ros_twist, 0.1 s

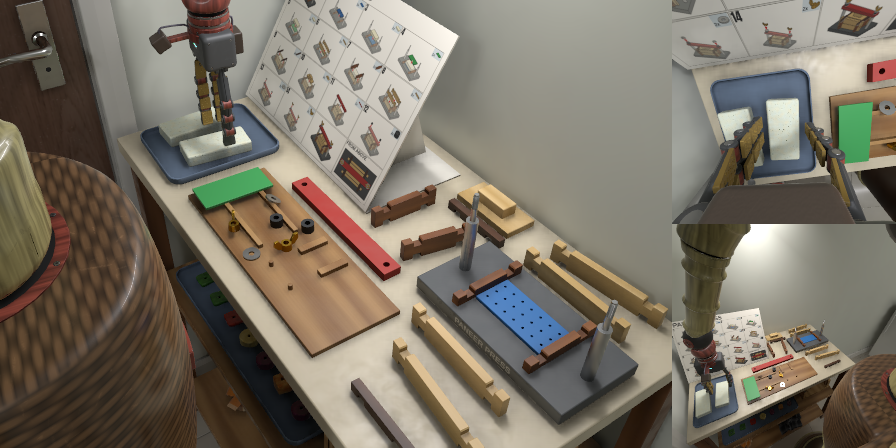R 395 514 59, -1 0 -100, 2 -100 0, 66. Camera 140 -510 732, 32 69 -66, 91 -42 0

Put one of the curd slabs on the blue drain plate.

twist: {linear: {x: 0.003, y: 0.001, z: -0.060}, angular: {x: 0.00, y: 0.00, z: 0.00}}
gripper: {position: 0.066}
